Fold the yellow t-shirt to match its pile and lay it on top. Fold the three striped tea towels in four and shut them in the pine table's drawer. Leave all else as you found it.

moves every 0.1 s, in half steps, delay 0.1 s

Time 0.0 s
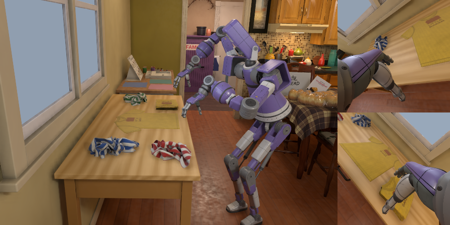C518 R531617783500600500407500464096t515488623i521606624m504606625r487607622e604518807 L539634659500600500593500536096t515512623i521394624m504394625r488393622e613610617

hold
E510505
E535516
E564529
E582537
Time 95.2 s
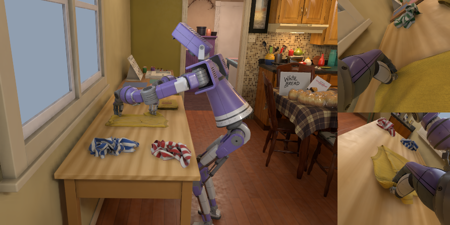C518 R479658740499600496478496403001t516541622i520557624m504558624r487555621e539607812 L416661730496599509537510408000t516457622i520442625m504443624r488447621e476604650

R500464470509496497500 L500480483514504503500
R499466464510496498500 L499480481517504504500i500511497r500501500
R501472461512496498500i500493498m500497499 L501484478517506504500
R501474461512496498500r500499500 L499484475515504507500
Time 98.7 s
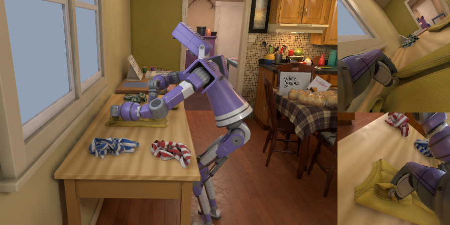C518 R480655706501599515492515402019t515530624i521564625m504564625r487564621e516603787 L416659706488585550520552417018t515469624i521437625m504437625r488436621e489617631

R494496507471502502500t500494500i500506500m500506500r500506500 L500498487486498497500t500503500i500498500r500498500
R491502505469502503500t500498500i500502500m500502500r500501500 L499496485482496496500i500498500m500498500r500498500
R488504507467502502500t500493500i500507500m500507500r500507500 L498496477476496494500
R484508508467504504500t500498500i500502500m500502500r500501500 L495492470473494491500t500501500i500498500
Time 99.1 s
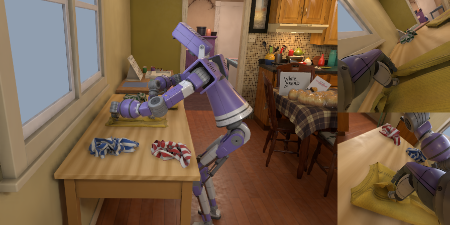C518 R478655706499600494490494401028t515525624i521568625m504569625r487569621e523610793 L415658703489591540523542412023t515472624i521434625m504434625r488433621e487613628

R486510503471506502500t500494500i500506500m500506500r500506500 L496488465473488491500i500499500
R493508492477506502500t500498500i500501500m500501500r500502500 L498484467473484491500t500501500m500499500r500499500
R498504473t500493500i500507500m500507500r500507500 L501476468478482491500
R502504452496502501500t500498500i500502500m500502500r500502500 L503468473483480494500t500501500i500499500
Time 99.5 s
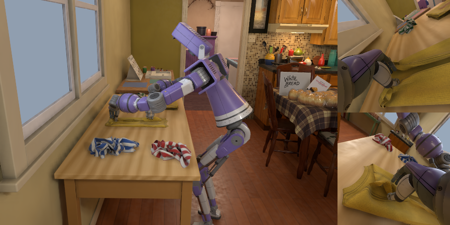C518 R476656706497597476487476404038t515521624i521573625m504573625r487574622e527616795 L415656696492597524531525408025t515473624i521433625m504433625r488433621e486607625

R502502442498502501500t500495500i500505500m500505500r500505500e478500470 L502464476487480494500e502458471
R504502441500504500500t500499500i500501500m500501500r500501500 L502462478489480493500t500501500
R502500442t500499500 L502460478489478493500
R504502441500502500500i500499500m500499500r500499500 L504460477489476493500t501502500i500499500m500499500r500499500
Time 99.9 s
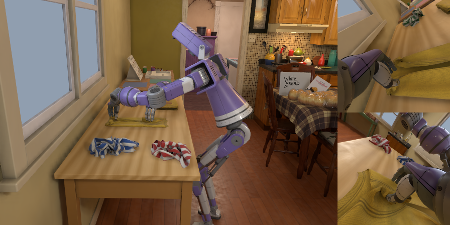C518 R476656694496597475485474404047t515516624i521578626m504578625r487578622e523617787 L415649690495599511547513413026t514474624i521432625m504432625r488432621e487597619

R504502443 L507458472490474495500
R505504445t500501500r500498500 L510456471492470495500i500499500m500498500r500498500
R504504447t501506500i500497500m500499500r500494500 L512454468493468494500t500501500i500499500
R505502451t500502500i500498500m500498500r500498500 L513456467495468493500i500499500
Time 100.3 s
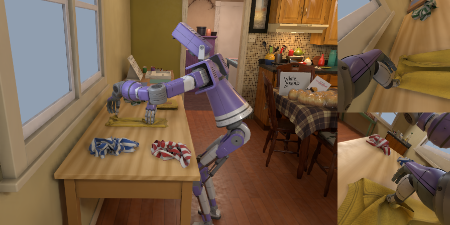C518 R477657682496597474485474405045t515517624i521577626m504577625r487577622e519618778 L417640684497600504564505423029t515475624i521431625m504431625r488430621e489591614

R506500466503502501500t500505499i500497499r500495500 L515460467496468495500
R508494480508506499500t500499500i500500499r500502500 L515464467496468495500
R512478493514510497500i500501500 L515468467497472497500
R515460499518512496500 L516468468499476498500
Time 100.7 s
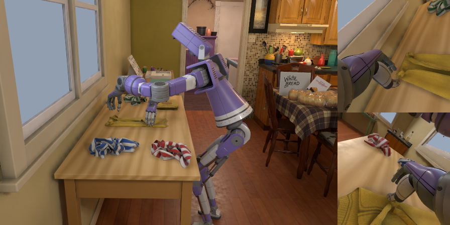C518 R478656676496598478482478404039t515520624i521574625m504575625r487574622e517616774 L420632677500600500580500439030t515476624i521430625m504430625r488430621e493587608

R515450507518512496500 L516474473500480500500
R515446512518512496500e478452504 L512482476500484500500
R514446516516510496500e481452507 L508488482499486498500
R513446519512508498500e484456508 L508490486499488498500
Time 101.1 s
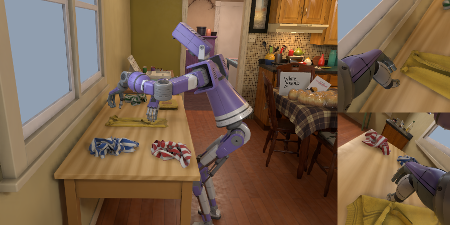C518 R481648677498599489474489404041t515519624i521575625m504575625r487576622e513610775 L423627672500600500586501450030t515476624i521430625m504430625r488430621e496585605

R512448521509508497500 L507494489500490500500
R512450526509506497500 L507496489500490500500
R510460522509504497500 L506498493500492500500
R506474517506504498500 L502498495
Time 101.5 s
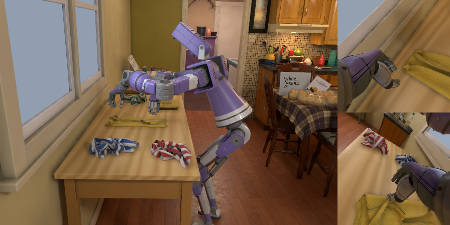C518 R484636683499600498468498405041t515519624i521575625m504575625r487576622e511600777 L425626669500600500591500458030t515476624i521430625m504430625r488430621e498584604

R503486507504502499500 L501500497500498500500
hold
hold
R500500500
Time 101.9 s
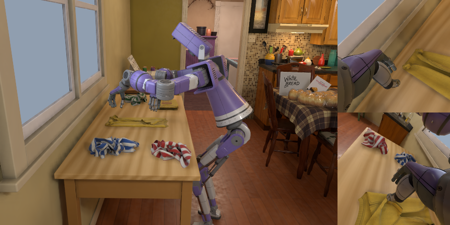C518 R485633684500600500467500406041t515519624i521575625m504575625r487576622e510598778 L425626668500600500591500459030t515476624i521430625m504430625r488430621e498584603

Rt500498500i500501500m500502500r500501500 Lt500502500i500498500m500498500r500498500
R500500504500498500500 L500500506498506501500
R500500511500496500500t500497500i500502500m500503500r500502500 L500502513499514503500t500503500i500497500m500497500r500497500
R500502517500492500500t500496500i500503500m500503500r500504500 L499504522499522503500t500505500i500496500m500496500r500496500
R501504521498490501500t500498500m500502500r500503500 L499506526498530505500t500503500i500497500m500497500r500498500
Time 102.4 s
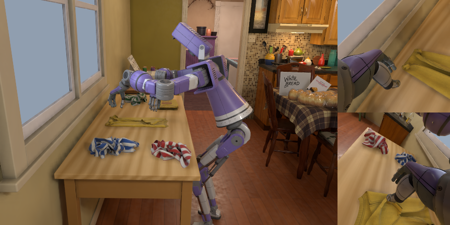C518 R485633685500600500469500405045t515517624i521577625m504577625r487577622e511598779 L425626670499600500588501453035t515478624i521428625m504428625r488427621e497585604

R500508523498490501500t500495500i500505500m500504500r500505500 L500510530498534505500t500506500i500494500m500494500r500494500
R502508523500490500500t500498500i500502500m500502500r500502500 L501512532498534505500t500503500i500498500m500498500r500498500
R502510523500490500500t500494500i500506500m500506500r500506500 L499516532498532505500t500507500i500493500m500493500r500493500
R501512521500490500500t500498500i500502500m500502500r500502500 L499518532498532505500t500502500i500498500m500498500r500498500e486504514
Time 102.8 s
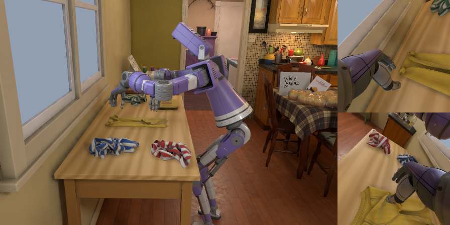C518 R485634689500600500475500403053t515513624i521581625m504581626r487581622e512599782 L425628675496600498577502436045t515483624i521423625m504423625r488423621e496586606

R499514522500490500500t500493500i500506500m500506500r500506500 L502520533498534505500t500507500i500493500m500493500r500493500
R501514519500490500500t500498500i500502500m500502500r500501500 L502522533498534505500t500502500i500499500m500499500r500498500
R501516519500490500500t500493500i500507500m500507500r500507500 L500526534498532505500t500507500i500494500m500493500r500493500
R503518518500490500500t500498500i500502500m500502500r500502500 L500528534498532505500t500502500i500499500m500499500r500498500
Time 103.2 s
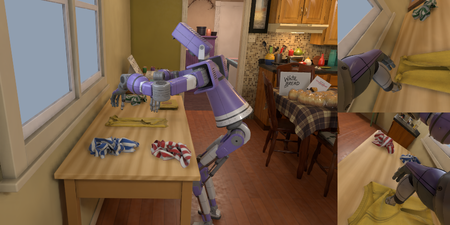C518 R485637694499600499483499401063t515508624i521586625m504586626r487586622e515602786 L425632683491600498557503418056t515489624i521418625m504418625r488417621e492588610

R502518516500490500500t500493500i500507500m500507500r500507500 L500526534498532505500t500507500i500493500m500493500r500493500
R502520516500490500500t500497500i500502500m500502500r500502500 L500528534497532503500t500502500i500498500m500499500r500499500
R500520517502490499500t500493500i500507500m500507500r501507500 L500530534497532503500t500507500i500493500m500493500r500494500
R502520516502490499500t500497500i500502500m500503500r501503500 L501530536498532505500t500502500i500498500m500498500r500499500
